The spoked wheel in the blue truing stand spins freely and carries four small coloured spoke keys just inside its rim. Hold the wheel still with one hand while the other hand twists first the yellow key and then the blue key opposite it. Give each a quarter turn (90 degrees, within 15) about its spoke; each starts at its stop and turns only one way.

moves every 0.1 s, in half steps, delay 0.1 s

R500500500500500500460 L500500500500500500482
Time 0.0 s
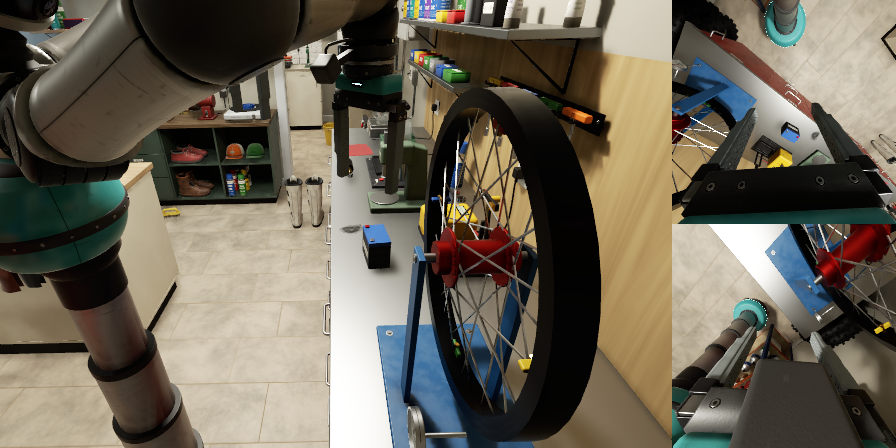C530 R509553374500600500571500430080e483498311 L459542430500600500429500570080e404498465

R506508494496498494460 L510500499496496496500
R515522483491498488460 L524502497492490492500
R527536472487496481460 L538504496487484487500
R534546464482494473460 L550506493483480483500
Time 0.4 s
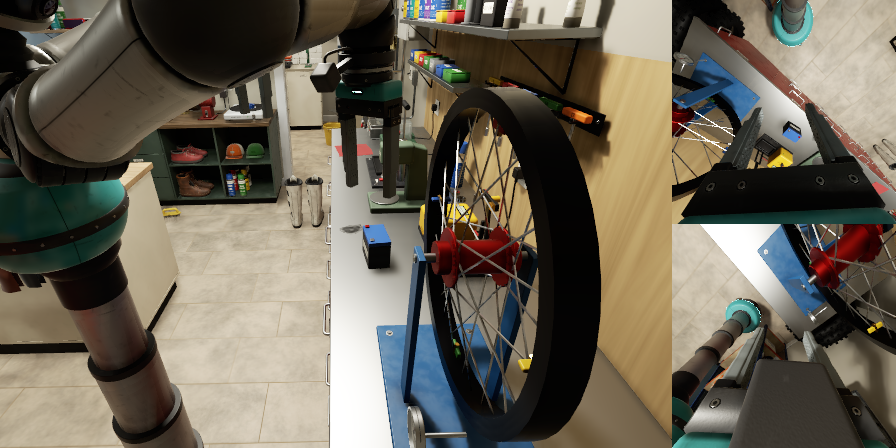C530 R511556371506600496572493431053e483498311 L463542430504600496426506567062e405499466

R538550460478492469500 L558506495481476481500
R538550460478492469500 L560506495479474479500
R538550458478492469500 L560506495477476479500
R536550458478492469500 L560504493477476479500
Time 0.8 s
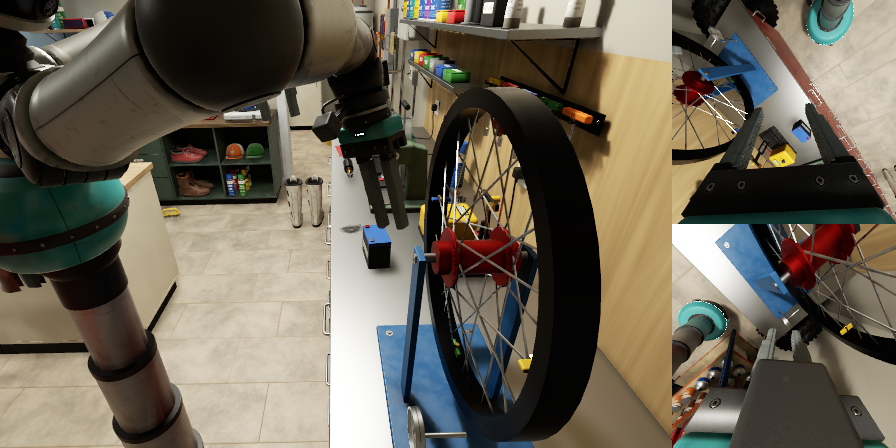C530 R519567363528594482571467438018e483501309 L475544428520597484417525550062e405503467

R536546456478492469500 L560502495479476481500
R534544456480492467500 L560502497477476481500
R532542456480490467500 L560504497477476481500
R530538454480490469500 L560504497477476483500
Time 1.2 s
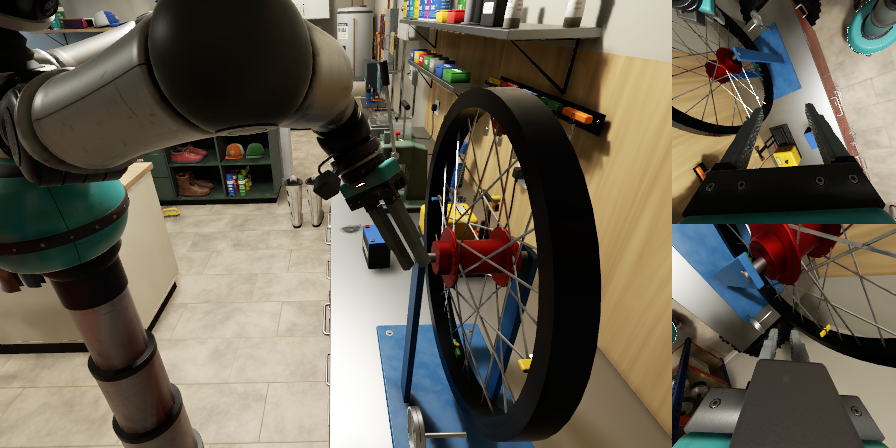C530 R527577353551581470563442449018e484505308 L488545427537589473415544529062e406508469

R529536452480490469500 L560502495477476483500
R527534452480490467500 L560502495477476481500
R523530453482490467500 L560502497475476481500
R521526453482488467500 L558500499475476483500
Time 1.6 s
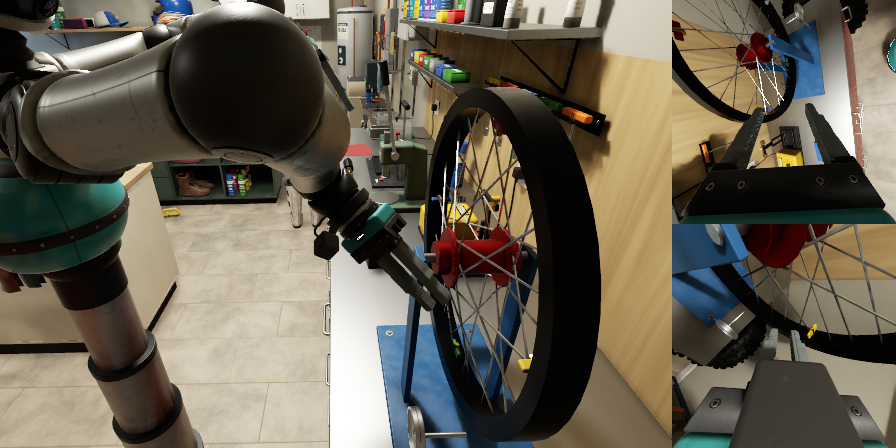C530 R533585343570562464550422463018e486509309 L501545427553578467419558505062e408514469

R520524455482486467500 L558500499475478483500
R516522455484486467500 L558500499475478483500
R514520459484484469500 L556502499475478483500
R514518463484484469500 L554500499475478483500
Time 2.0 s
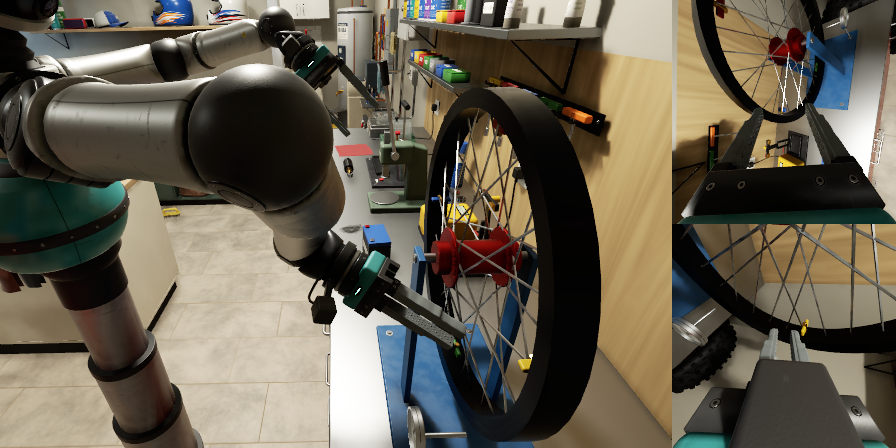C530 R537591333586538465532408478018e487517308 L514545426568564464427566480062e410521469

R514518465484482469500 L552500501473478481500
R512516465484482469500 L552500501473478481500
R511514473486482473500 L550500501473478483500
R509512481487484477500 L550498501473480483500
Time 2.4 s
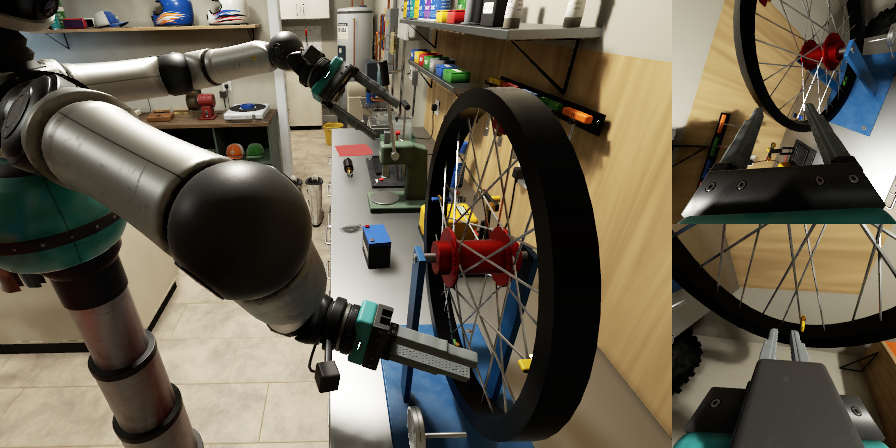C530 R540595325595514474512401492018e483530302 L525546426581547465441568456062e412527467

R507510490489486483500 L548500503473480483500
R506510496493488486500 L548500501473480483500
R504506500496492492500 L550502501475480483500
L552502499477484485500
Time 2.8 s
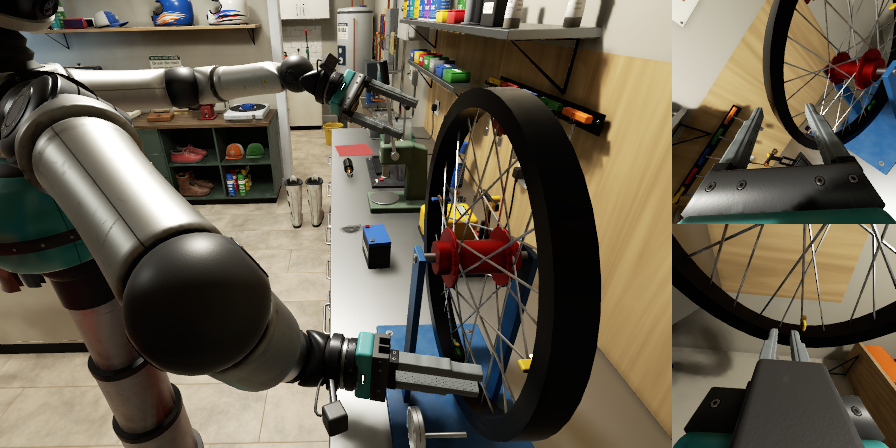C530 R541597323598501482501400499018e476540296 L535546427591530470458563435062e416534463

L552506495485490489500
L548510491e534494458
L539510488
L532504492
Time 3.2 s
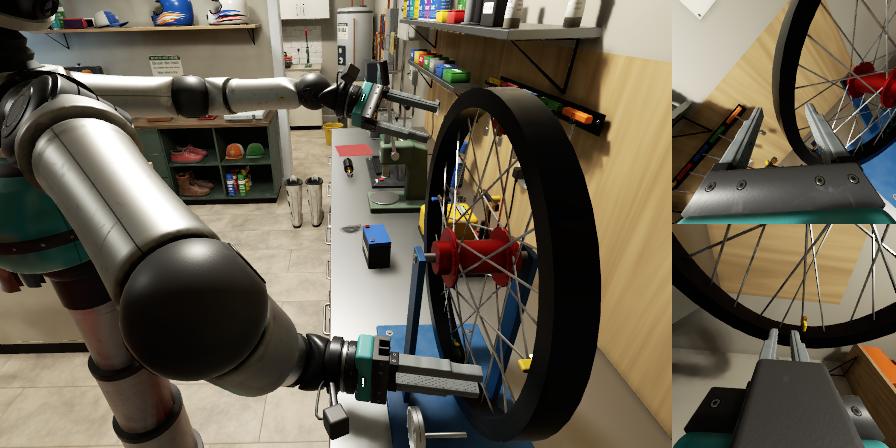C530 R541597323599500483500400500018e476541295 L546547425594521473466560428062e423537455

L520506495
hold
L502500502
hold
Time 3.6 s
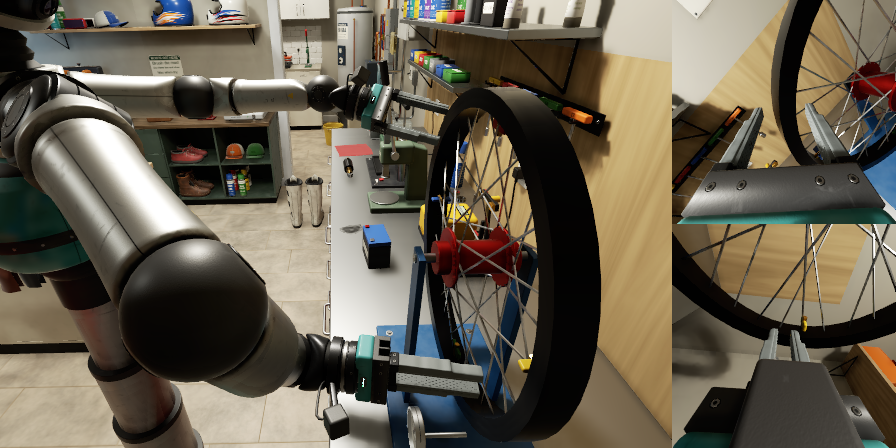C530 R541597323599500483500400500018e476541295 L549548424594522473466560428062e426536449

hold
R504500500 L502502498498500500460
R520492497 L512508497500498500460
R538486492500502498500 L524514497500498500460
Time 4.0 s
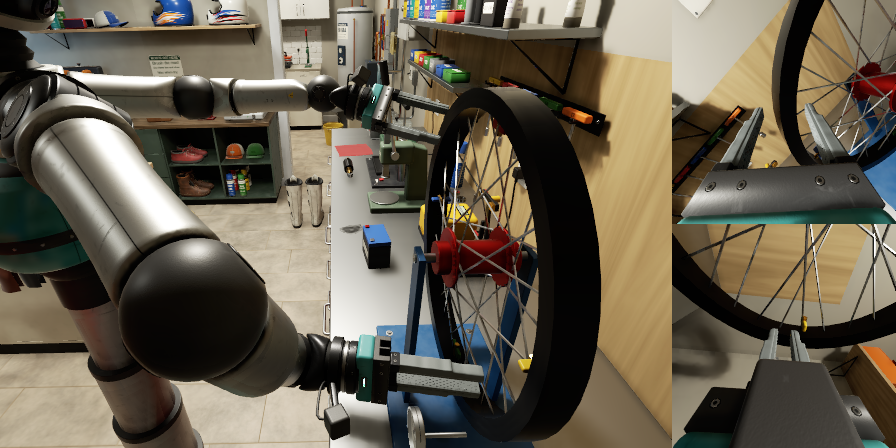C530 R542597323599500483500400500018e476541295 L550548424594521474466560427056e426537449

R540490492 L526514495500498502460
R532494496 L520512495500500502460
R524496499 L508504500500500500466
R520500501
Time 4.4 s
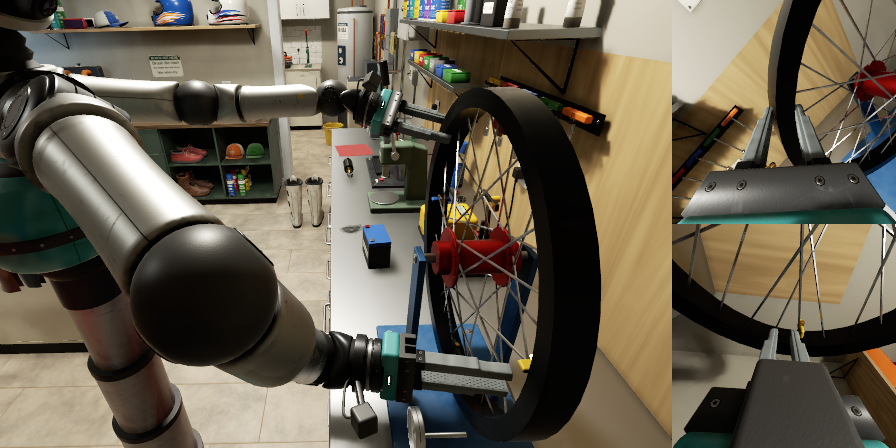C530 R549594321598499482499400500018e478539297 L554551423594522474466559427030e430538441

R516502501
R512502501
hold
hold
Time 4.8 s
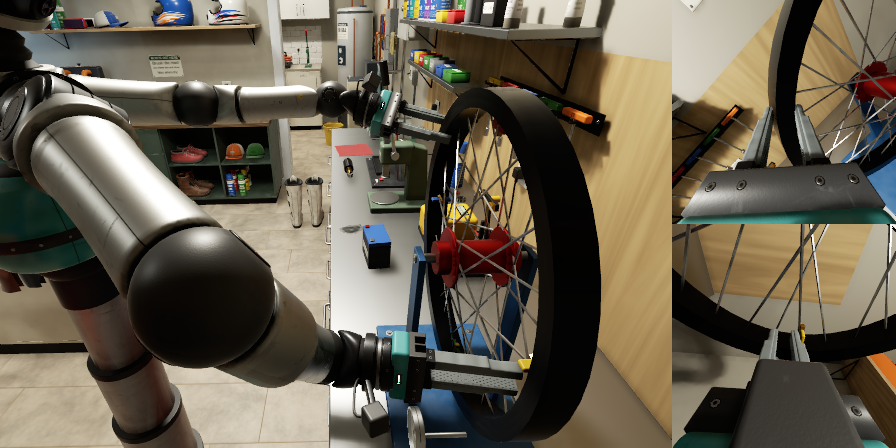C530 R552594321598499482499400500018e477540297 L554551423594522474466559426030e430538441

hold
L506502502
hold
R506504502
hold
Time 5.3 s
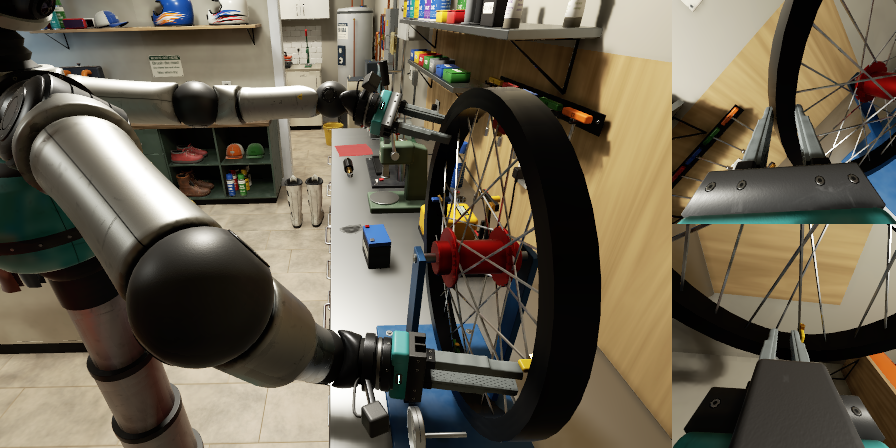C530 R552594321598499482499400500018e477540297 L554551423594522474466559426030e431538440

hold
hold
R506498500500500502500
R508492500
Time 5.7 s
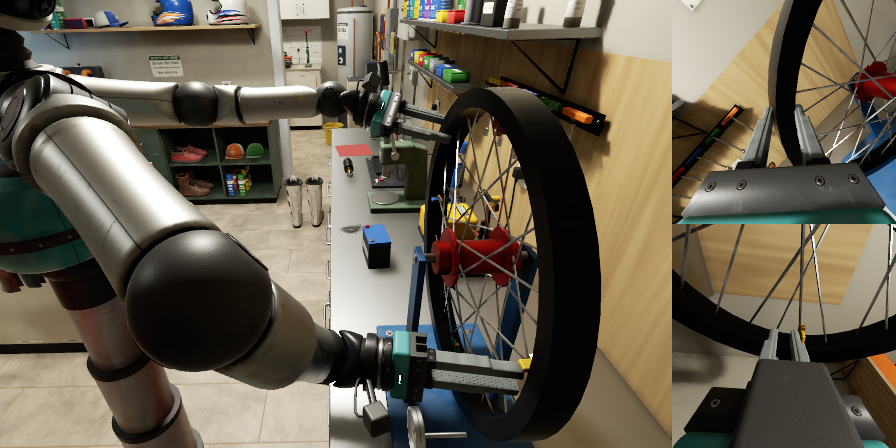C530 R552594322598499482499400500018e477540297 L554551423594522474466559426030e430538440

R508486500500498502500
R504486498
R504484498
R506484498
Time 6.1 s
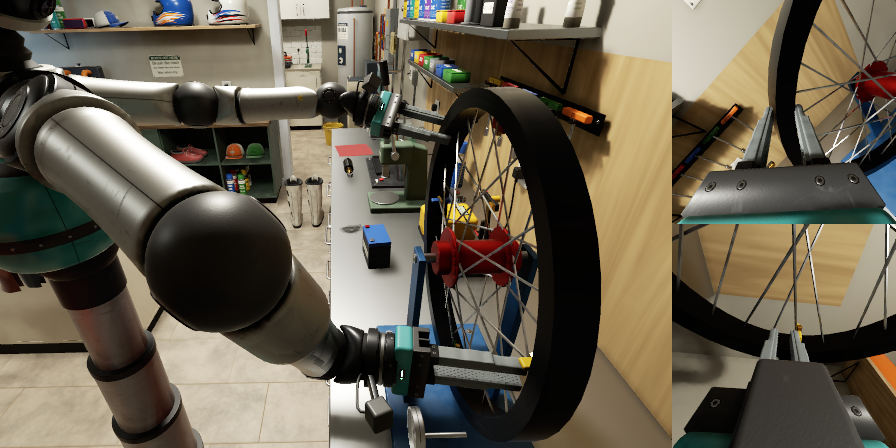C530 R552592322599501483501400500017e481533299 L554551424594522475467558425030e430539440

R508482498e519472523
R508484498e519474521
R510486497
R512490497
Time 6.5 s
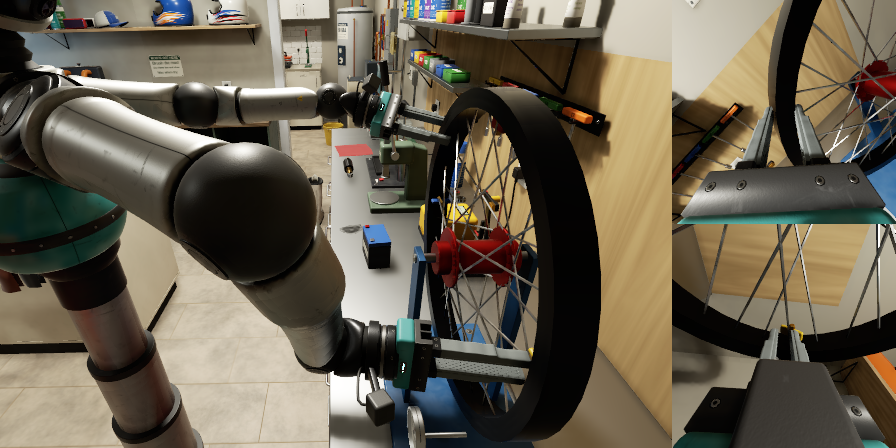C530 R553589321599501483501400500017e485527304 L554552424594522475467558425030e430539440

R514496499
R514500499
R512500499
R512500499
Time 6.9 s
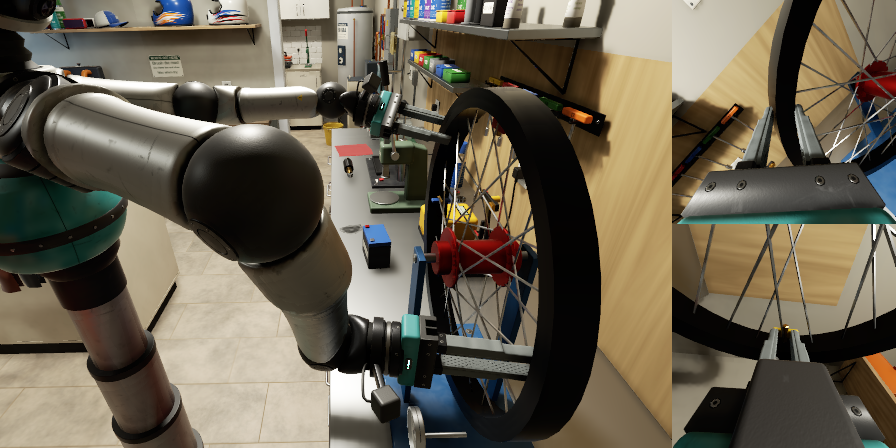C530 R554587321599501483501400500017e486526305 L554551423594522475467558426030e430539440

hold
hold
R496498504
R479492511
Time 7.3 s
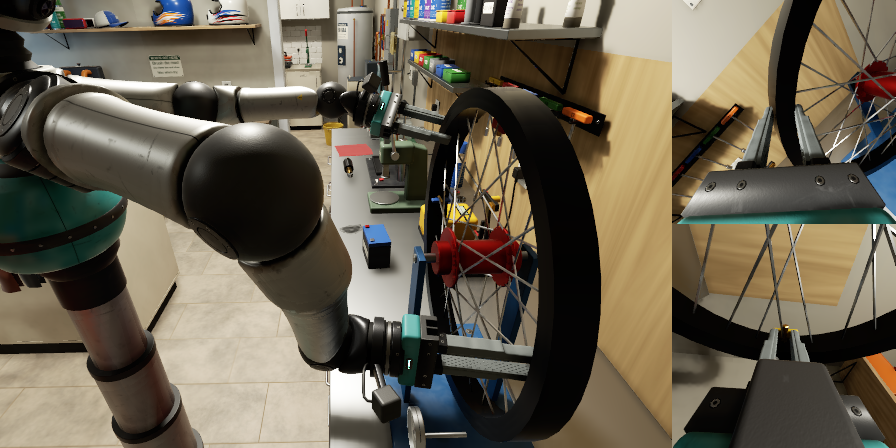C530 R554587321599500483500400500018e486525305 L554551423594522475467558426030e431539440

R461488526502498500500
R456482544502496500500
R462474566500494500500e504494506
R469468584500492500500
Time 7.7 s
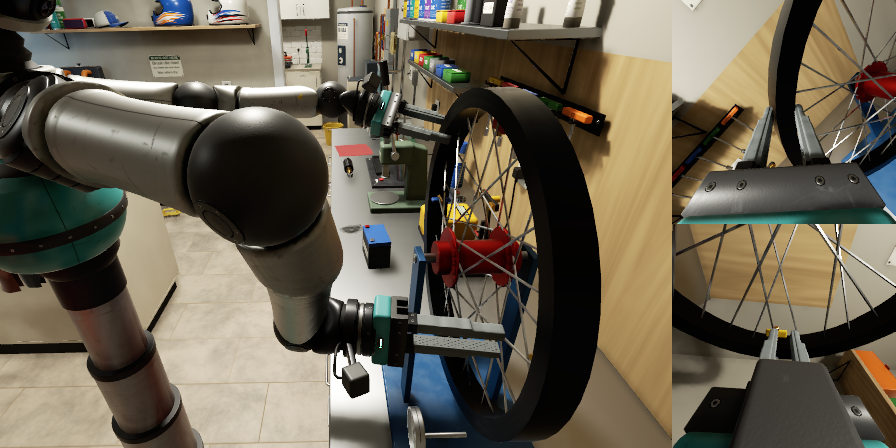C530 R545583328599500485500400499018e487523306 L554551423594522475467558426030e431539440

R477466595500492500500e478538471
R483468595500492500500
R491470597500490500500e437626449
R495472598498490498500e445636479
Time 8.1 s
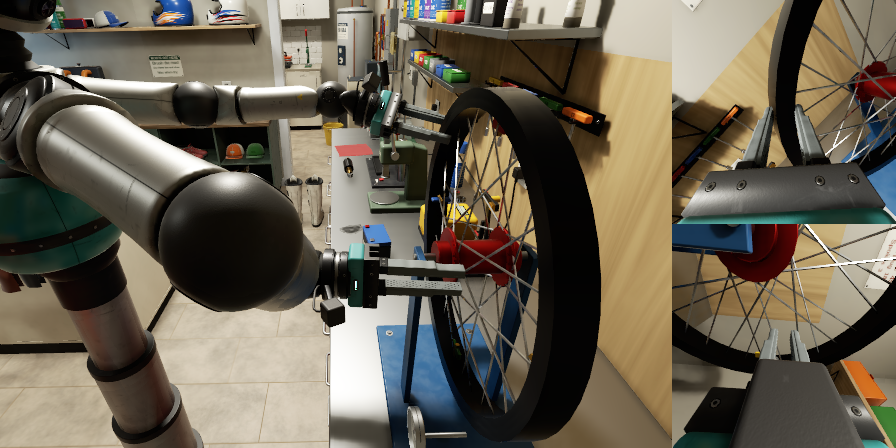C530 R539575348600501490501400499018e483532301 L554551423594522474467559426030e431539440

R498478610500488498500e467630520
R500484612500488500500e485614549
R502490614500488500500e496598566
R504496614500488498500
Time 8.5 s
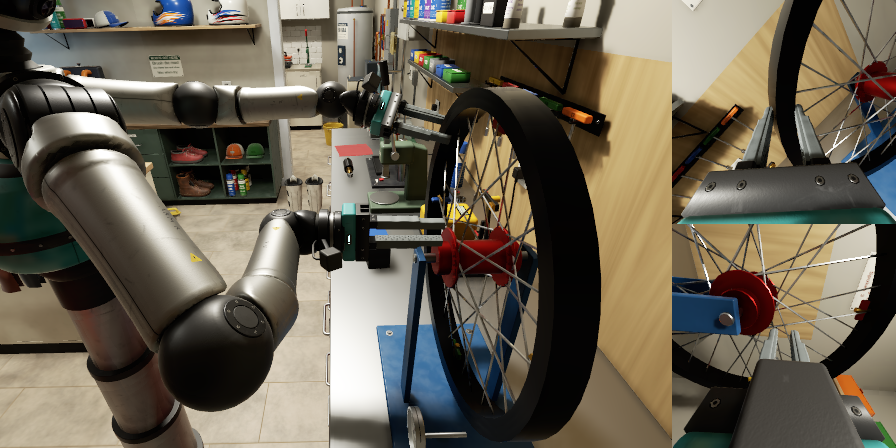C530 R538570370600501497500400499018e474560303 L554551423594522474467558426030e430539440

R506504614500486498500
R508510612498486500500
R510512612498488500500
R514516609500488500500
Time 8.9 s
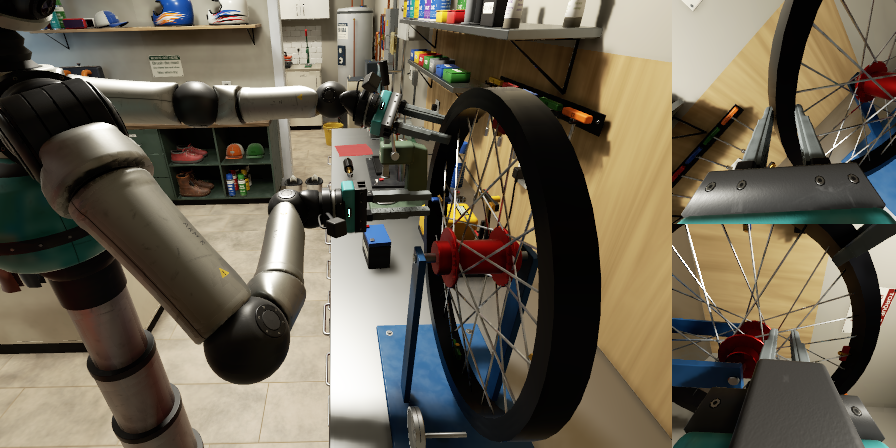C530 R539571393600500505500400499018e475575321 L554551423594522475467558426030e430538440

R518520607500488500500
R522522605500488500500
R523522593500490500500e508506572
R524522577500492502500
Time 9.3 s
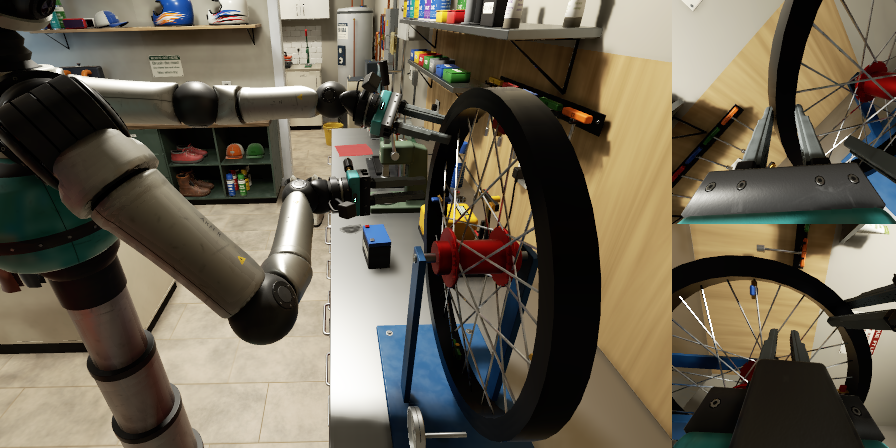C530 R542574416599499513499400499018e475582340 L554551423594522474467558426030e430538440

R521518557500494502500
R516514541500494502500
R511510521
hold
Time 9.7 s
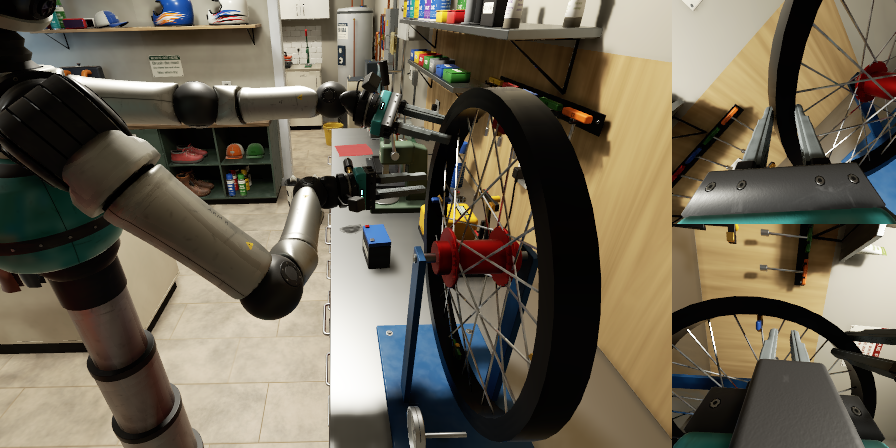C530 R546577427599499517500400499018e476582351 L554551423594522474467558426030e430539440

R504502500500500500500
R504502500
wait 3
R506504500
hold
hold
R506502500
hold
hold
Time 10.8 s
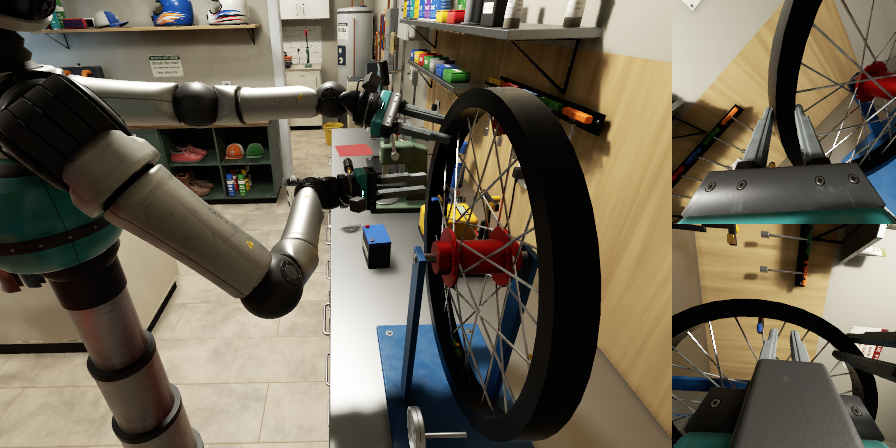C530 R546577427599499517500400499018e476582351 L554551423594522474467558426030e430539440

R510510499
R516518497500498502500
R524516499
R530510500
R528506502
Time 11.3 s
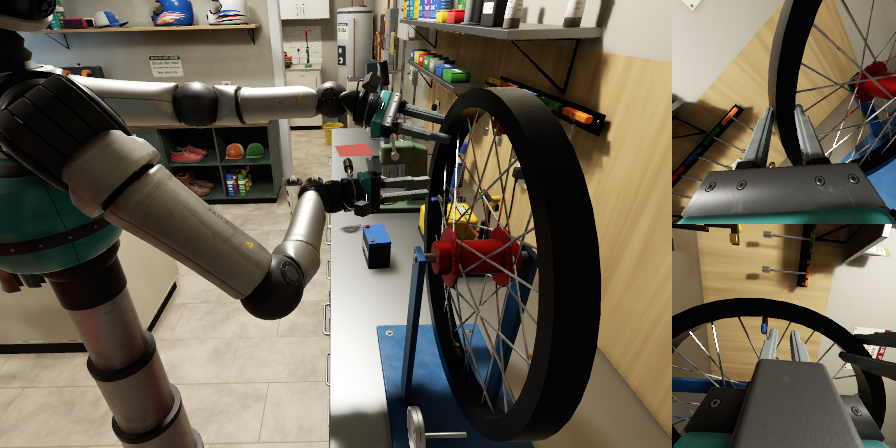C530 R548580427598500517500400499018e476582351 L554551423594522474467558426030e430539440

R520506501
R514508501
R510512503
R506516504
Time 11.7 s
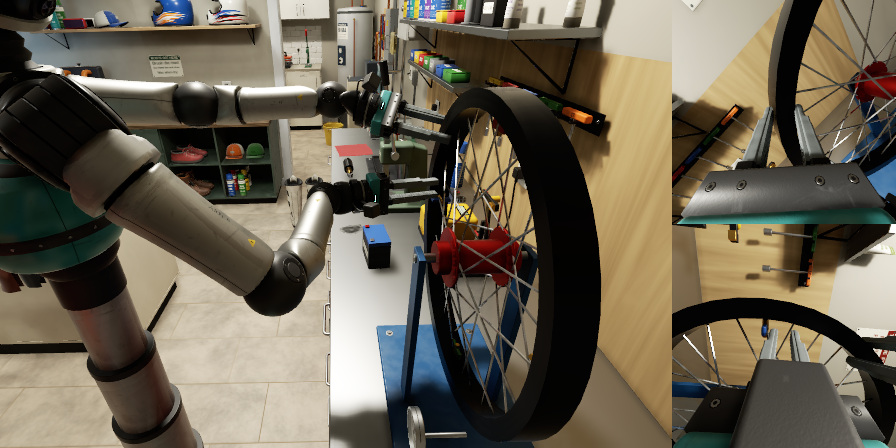C530 R552580427598500517500400499018e477581351 L554551423594522474467558426030e430539440

R504518502
R504520502
R504524502
R506526504
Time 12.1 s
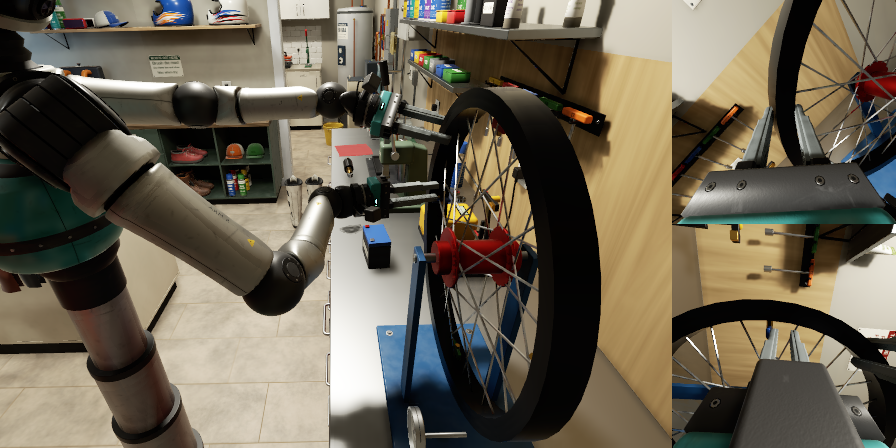C530 R553583427598499517499400499017e476582352 L554551423594522475467558426030e430539440

R506526504
R508522504
R510520503
R512516503
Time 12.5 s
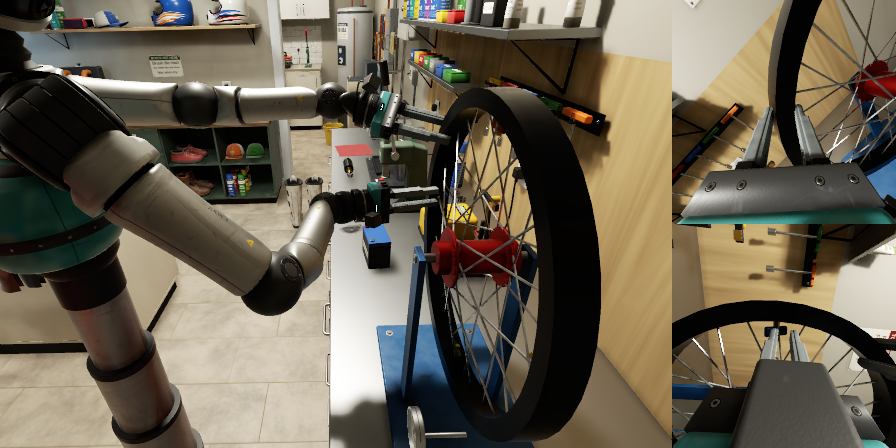C530 R553586428599499517499400499017e476582353 L554551424594522475467558426030e430539440

R514510501
R514508501
R512506499
hold
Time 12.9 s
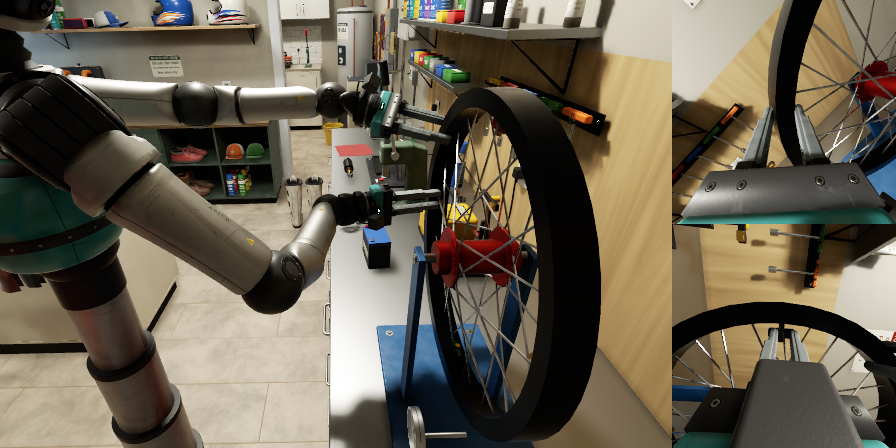C530 R554587428598499517500400499017e476582353 L554551423594522475467558426030e431539440

hold
L506504502500500500500
hold
hold
hold
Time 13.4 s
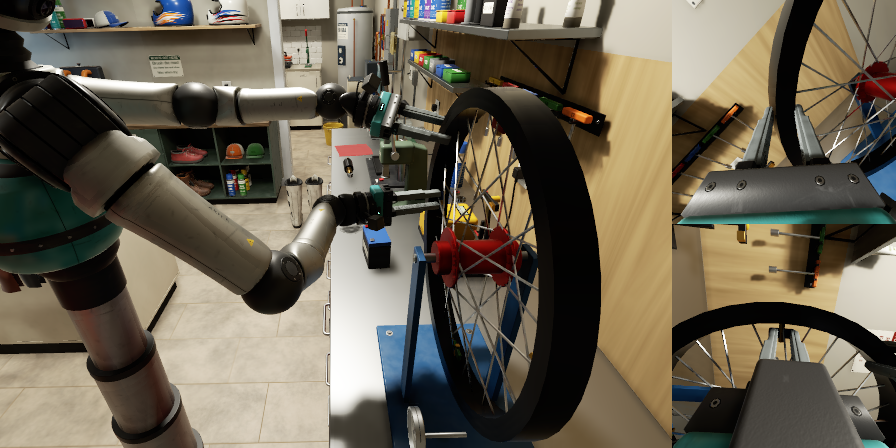C530 R554587428598500517500400499018e476582353 L554551424595521475467557425029e430539440

R496502498500500502540 L506502500502502502533
R480502495500500502540
R462502492500500500540
R449500489500500500535 L498496498502500500500
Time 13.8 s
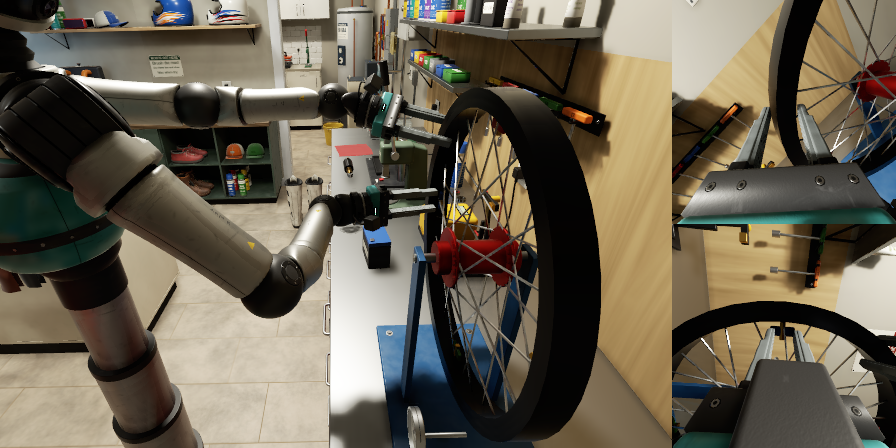C530 R551588427598501517501400499032e475583352 L555552424594522475467558425043e431539440

R441498489 L486488503504500498500
R443500489 L474490505504502500500
R449502491 L457492510e462494570
R452500493 L441490515e448506579
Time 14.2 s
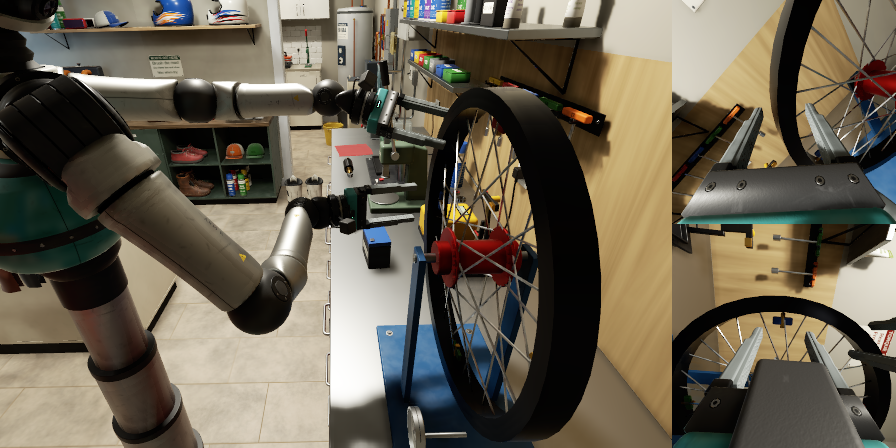C530 R539588425598501518501400499062e471586348 L551550424594522475466559427062e429537445

R458498494500502498500 L429484518
R466498494 L429482518500500500500
R478500495 L443486513
R486500497 L460490508
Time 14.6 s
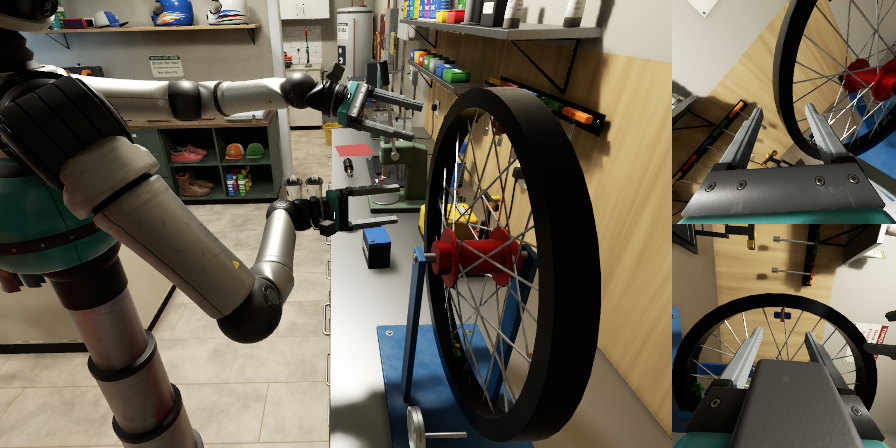C530 R531588423599500517500400499062e468588346 L537547428594522475467560427062e417540460

R492502498 L478496505
hold
hold
hold
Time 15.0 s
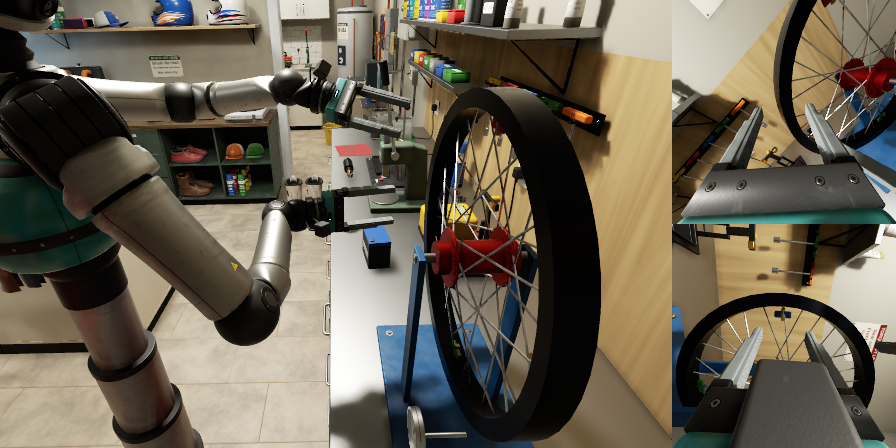C530 R529588423599500517500400499062e467589346 L533546429594522475466559427062e413542465

hold
R500498500
R498496500
R496496500
hold
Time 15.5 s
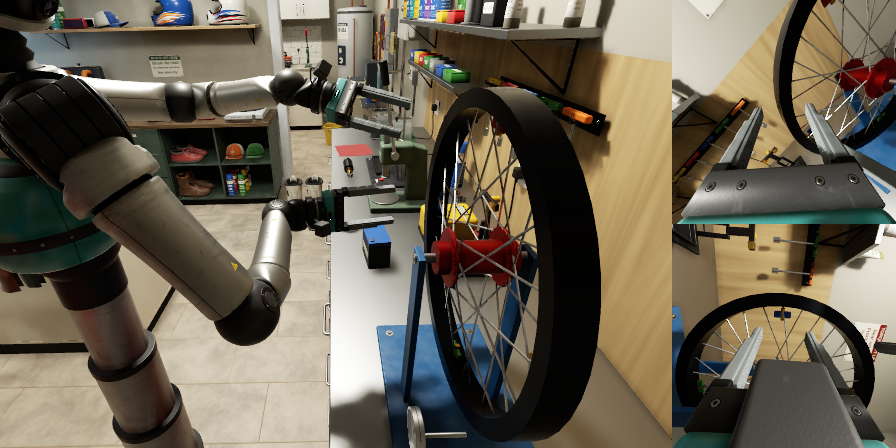C530 R529587423599500517500400499062e467589346 L533546429594522475466559427062e413542464

hold
hold
hold
hold
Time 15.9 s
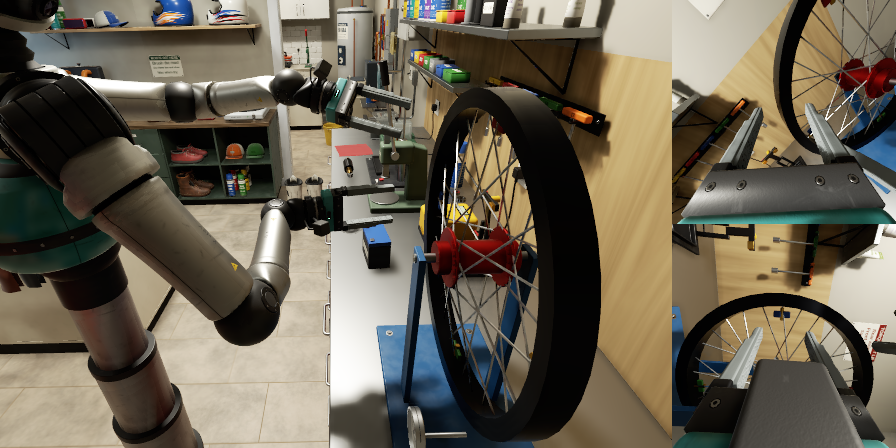C530 R529587423599500517500400499062e467589346 L533546429594522475466559427062e413542464

hold
hold
hold
hold
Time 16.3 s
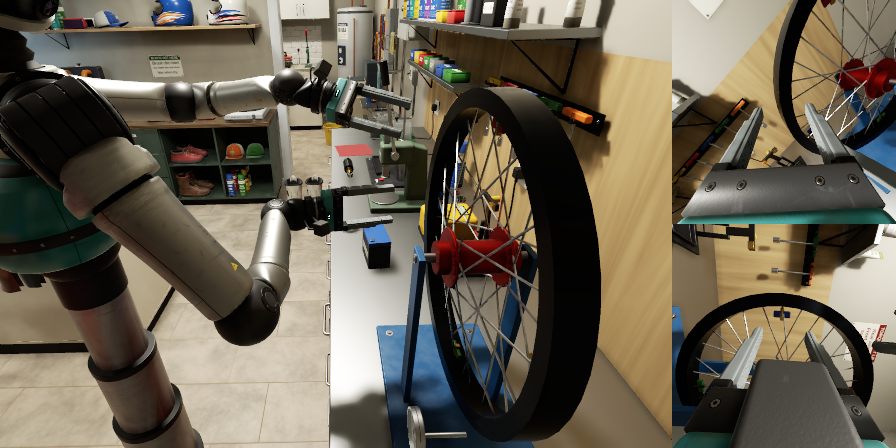C530 R529587423599500517500400499062e467589346 L533546429594522475466559427062e413542464

hold
hold
hold
hold
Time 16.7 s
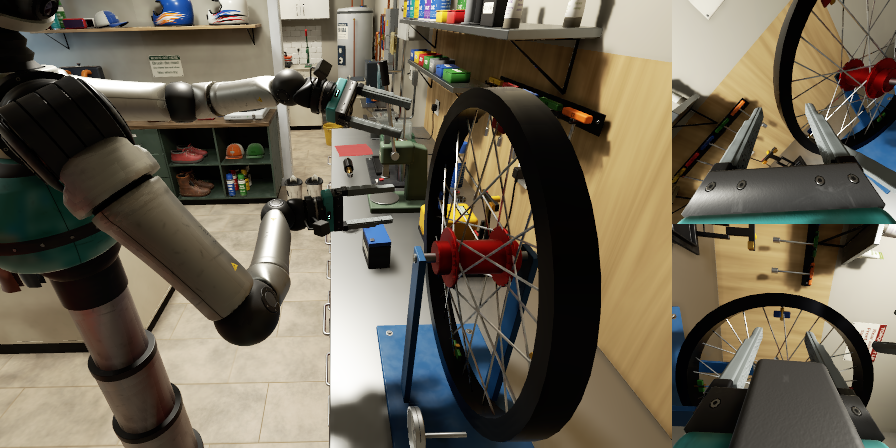C530 R529587423599500517500400499062e467589346 L533546429594522475466559427062e413542464

done
